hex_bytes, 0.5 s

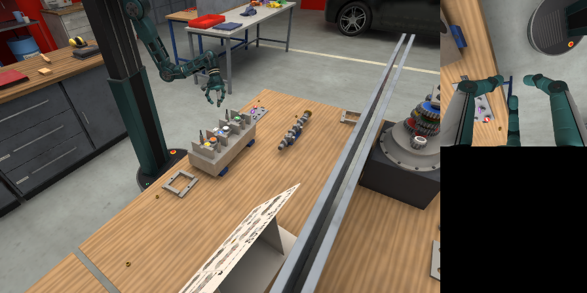R -58 689 1202, 0 100 -1, -26 1 96, 41, tips 0 -29 153, 25 14 152, -25 15 152. Base. Camera 799, -4 65 76, 100 6 0

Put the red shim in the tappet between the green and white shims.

797907860800800800B87800800800800800800800800800800800800
